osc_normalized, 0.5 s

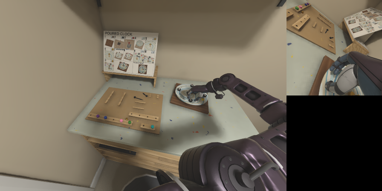R 300 -548 93, 6 2 -100, 93 35 6, 25, tips 13 20 104, 20 58 105, 5 59 105, -8 34 55, -18 33 50. Base. Head -34 44. Camera 118 -50 530, 60 -40 -69, -56 -83 0

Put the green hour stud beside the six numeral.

[0.197, 0.720, 0.002, 0.004, -0.001, 0.184, 0.37, 0.000, 0.000, 0.000, 0.000, 0.000, 0.000, 0.000, 0.000, 0.000, 0.000, 0.000, 0.000, 0.000, 0.000, 0.000, 0.000, 0.000, 0.000, 0.000, 0.000]
